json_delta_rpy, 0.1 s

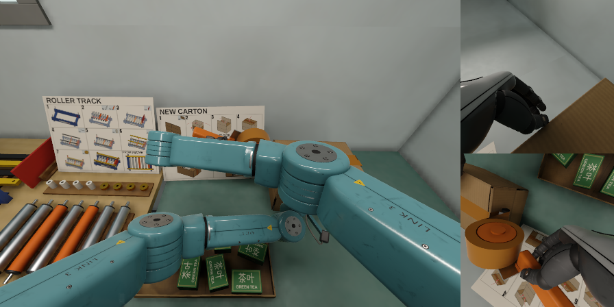R 569 22 258, 89 -45 -10, -17 -13 -98, 16, tips 22 30 124, 21 66 126, 4 57 123. L 502 -272 214, 71 -53 -46, -37 27 -89, 6, tips 15 -36 124, 21 -57 126, 4 -57 125. Base. Head 0 44. Camera 140 0 634, 72 0 -69, 0 -100 0

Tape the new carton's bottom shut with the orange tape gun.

{"right": {"position": {"x": -0.5, "y": 0.7, "z": 5.5}, "rotation": {"roll": 3.4, "pitch": 0.4, "yaw": 0.5}, "grip": 0.02}, "left": {"grip": 0.31}}
